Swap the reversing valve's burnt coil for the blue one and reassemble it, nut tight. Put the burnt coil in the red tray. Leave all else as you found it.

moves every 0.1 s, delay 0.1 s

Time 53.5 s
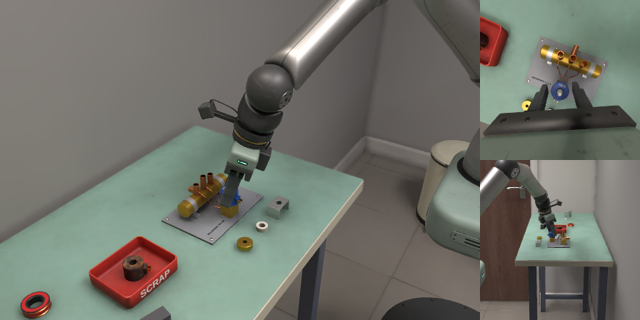C530 R491620430469595504513500599047e576524474

R502471500500501500510
R509480501503505504500
R518494501506509510500
R528508500508514515500
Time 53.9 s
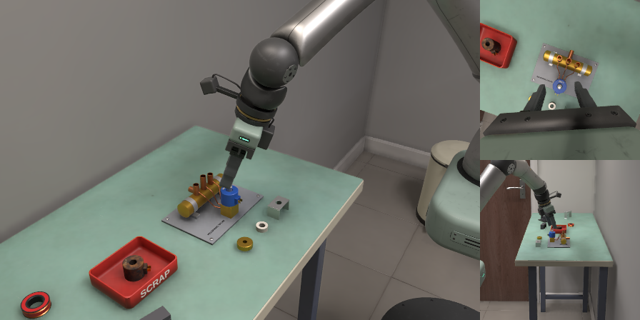C530 R493610430467594507517498599057e581519473

R535517502509517519500
R536520501509517521500
R535520501508517522500
R531517501506514520500
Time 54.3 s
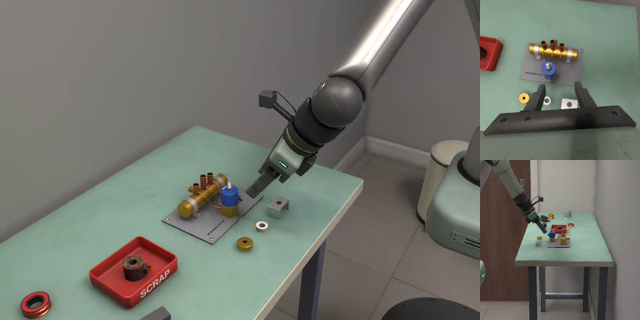C530 R507616431447580528540494591057e593512458

R522512500504509515500
R513507501502506509500
R505504500501503504500
R501501500500501501500
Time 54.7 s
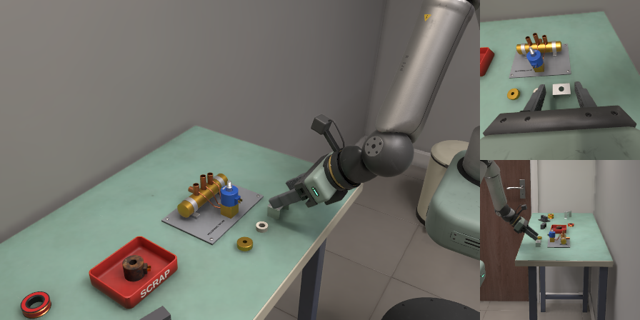C530 R517621431435564542554500584057e594513448

R500500500
hold
R499502501
R498505502
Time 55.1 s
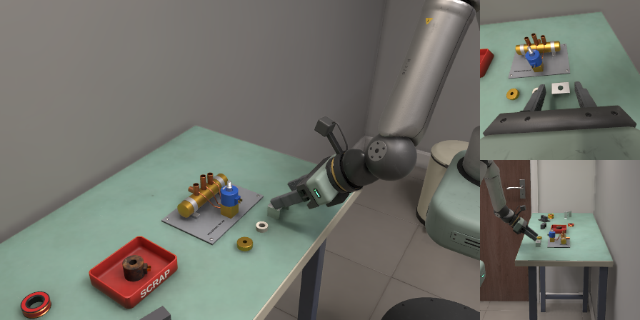C530 R518622431435563543555500584057e593513447

R496509503
R494513504
R494514504
R495512503
